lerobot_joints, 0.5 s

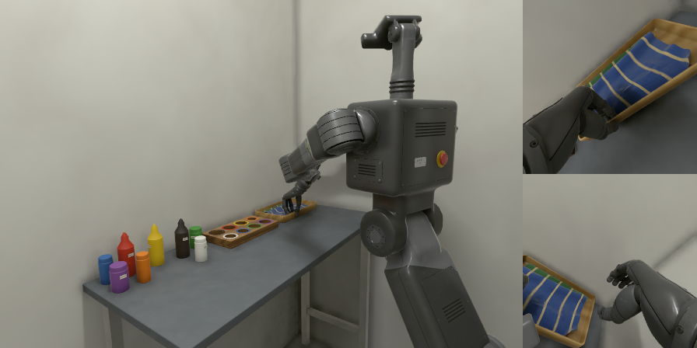R joints 52 39 -41 84 49 -46 9, 656 -228 214, 38 14 -91, 86 31 41, 52, tips 15 13 124, 21 80 125, 4 80 125, -13 81 122, -28 83 109. L joints 66 -11 -86 42 32 -71 83, 584 -75 27, -4 -1 -100, -94 -33 4, 3, tips 15 -34 125, 22 -51 126, 4 -52 126, -12 -51 121, -27 -49 109. Torso joints 392. Base. Camera -572 827 448, 84 -53 -16, -54 -84 -3
{"right_j1.pos": 52.0, "right_j2.pos": 38.9, "right_j3.pos": -40.7, "right_j4.pos": 83.7, "right_j5.pos": 49.1, "right_j6.pos": -46.3, "right_j7.pos": 9.2, "right_grip.pos": 54, "right_thumb_x.pos": 15.0, "right_thumb_y.pos": 13.4, "right_thumb_z.pos": 124.3, "right_index_x.pos": 20.6, "right_index_y.pos": 79.9, "right_index_z.pos": 125.1, "right_middle_x.pos": 3.9, "right_middle_y.pos": 80.3, "right_middle_z.pos": 125.3, "right_ring_x.pos": -12.6, "right_ring_y.pos": 81.0, "right_ring_z.pos": 121.7, "right_little_x.pos": -27.9, "right_little_y.pos": 83.1, "right_little_z.pos": 109.2, "left_j1.pos": 66.2, "left_j2.pos": -11.4, "left_j3.pos": -86.3, "left_j4.pos": 42.0, "left_j5.pos": 32.4, "left_j6.pos": -71.4, "left_j7.pos": 83.4, "left_grip.pos": 3, "left_thumb_x.pos": 14.7, "left_thumb_y.pos": -33.6, "left_thumb_z.pos": 125.3, "left_index_x.pos": 21.8, "left_index_y.pos": -50.9, "left_index_z.pos": 125.8, "left_middle_x.pos": 4.2, "left_middle_y.pos": -51.8, "left_middle_z.pos": 126.0, "left_ring_x.pos": -11.9, "left_ring_y.pos": -51.2, "left_ring_z.pos": 121.5, "left_little_x.pos": -27.3, "left_little_y.pos": -48.9, "left_little_z.pos": 109.4, "t1.pos": 391.9, "forward.pos": 0.0, "left.pos": 0.0, "turn_left.pos": 0.0}

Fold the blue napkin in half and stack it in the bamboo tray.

{"right_j1.pos": 52.0, "right_j2.pos": 39.0, "right_j3.pos": -40.7, "right_j4.pos": 83.8, "right_j5.pos": 49.1, "right_j6.pos": -46.3, "right_j7.pos": 9.2, "right_grip.pos": 54, "right_thumb_x.pos": 14.8, "right_thumb_y.pos": 13.1, "right_thumb_z.pos": 124.3, "right_index_x.pos": 20.6, "right_index_y.pos": 79.8, "right_index_z.pos": 125.1, "right_middle_x.pos": 3.9, "right_middle_y.pos": 80.5, "right_middle_z.pos": 125.2, "right_ring_x.pos": -12.7, "right_ring_y.pos": 81.6, "right_ring_z.pos": 121.7, "right_little_x.pos": -27.9, "right_little_y.pos": 83.2, "right_little_z.pos": 109.2, "left_j1.pos": 66.7, "left_j2.pos": -10.9, "left_j3.pos": -85.9, "left_j4.pos": 43.3, "left_j5.pos": 32.5, "left_j6.pos": -72.5, "left_j7.pos": 83.5, "left_grip.pos": 0, "left_thumb_x.pos": 14.8, "left_thumb_y.pos": -40.8, "left_thumb_z.pos": 123.6, "left_index_x.pos": 21.1, "left_index_y.pos": -47.5, "left_index_z.pos": 125.1, "left_middle_x.pos": 3.6, "left_middle_y.pos": -50.0, "left_middle_z.pos": 124.7, "left_ring_x.pos": -12.5, "left_ring_y.pos": -50.5, "left_ring_z.pos": 121.3, "left_little_x.pos": -27.1, "left_little_y.pos": -49.5, "left_little_z.pos": 109.3, "t1.pos": 392.0, "forward.pos": 0.0, "left.pos": 0.1, "turn_left.pos": 0.0}
